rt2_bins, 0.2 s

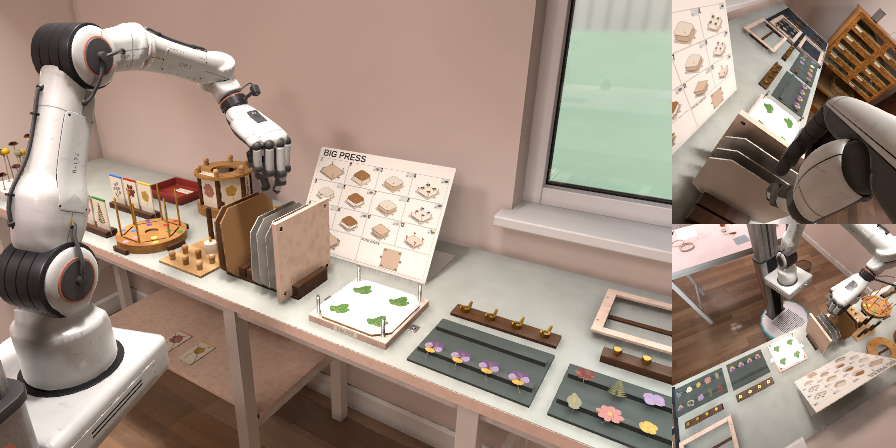R 582 -174 255, -1 1 -100, -34 -94 0, 2, tips 21 49 176, 22 83 178, 9 62 105, -14 57 94, -30 56 84. Base. Camera -538 -658 664, 88 25 -39, 27 -96 -2

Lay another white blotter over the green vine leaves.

0 127 127 118 128 128 128 252 128 128 128 128 128 128 128 128 128 128 128 128 128 128 128 128 128 128
